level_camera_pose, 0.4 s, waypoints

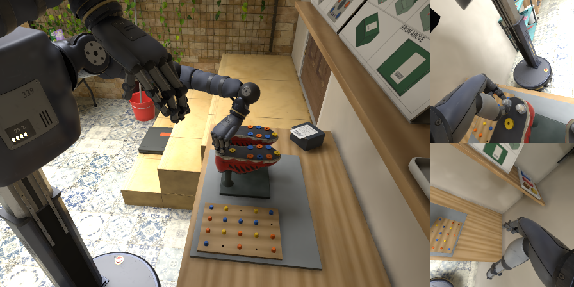R -104 231 416, 0 100 0, 89 0 -45, 96, tips 15 -12 123, 21 106 124, 4 106 125, -13 107 122, -28 104 102. L 22 623 772, 0 100 0, 79 0 62, 5, tips 16 -31 125, 16 -57 126, 7 -45 63, -11 -43 56, -22 -42 51. Base. Camera 843, 0 61 79, 100 0 0
R474558354500600500589500455096t500500500i500500500m500500500r500500500l500500500 L506656443500600500579500562005t500500500i500500500m500500500r500500500l500500500 B500500500

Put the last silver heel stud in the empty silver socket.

L506656444500600500576500565004i500499500
